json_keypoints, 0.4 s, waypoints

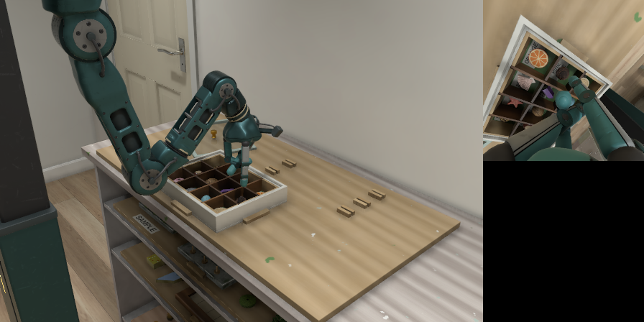R 406 -74 112, -12 -15 -98, -99 -8 14, 35, tips 0 41 130, 17 10 162, 15 -9 108. Base. Camera -257 -938 694, 54 71 -45, 79 -61 -1
{"arm": {"points": [420.9, -56.8, 229.5, 433.4, -72.0, 108.0, 379.0, -76.5, 115.4], "thumb": [0.0, 40.6, 129.6], "index": [16.7, 9.6, 162.2], "middle": [15.2, -8.8, 107.5]}, "base": [0.0, 0.0, 0.000]}

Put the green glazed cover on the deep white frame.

{"arm": {"points": [363.5, 14.9, 238.5, 385.7, 27.5, 118.2, 339.6, -0.4, 118.9], "thumb": [0.0, 34.5, 135.0], "index": [16.2, 9.7, 162.1], "middle": [18.5, -11.0, 99.4]}}
